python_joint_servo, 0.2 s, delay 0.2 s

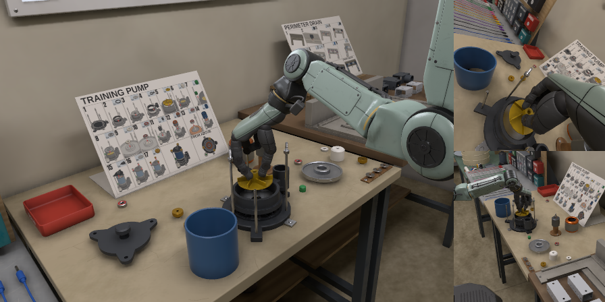R joints 8 -5 109 26 -83 -49, 482 42 116, -6 -3 -100, 73 68 -6, 12, tips 19 40 148, 31 69 149, 8 73 149, -14 52 68. Torso joints 820. Base. Camera -148 509 516, 78 -48 -40, -55 -83 -6
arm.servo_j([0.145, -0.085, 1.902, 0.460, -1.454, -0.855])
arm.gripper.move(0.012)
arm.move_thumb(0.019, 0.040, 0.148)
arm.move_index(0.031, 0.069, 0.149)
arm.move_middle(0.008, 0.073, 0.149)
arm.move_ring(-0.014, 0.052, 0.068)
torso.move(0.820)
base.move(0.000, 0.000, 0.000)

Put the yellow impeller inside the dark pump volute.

arm.servo_j([0.147, -0.095, 1.819, 0.467, -1.364, -0.901])
arm.gripper.move(0.000)
arm.move_thumb(0.021, 0.057, 0.143)
arm.move_index(0.029, 0.061, 0.147)
arm.move_middle(0.008, 0.064, 0.145)
arm.move_ring(-0.014, 0.052, 0.067)
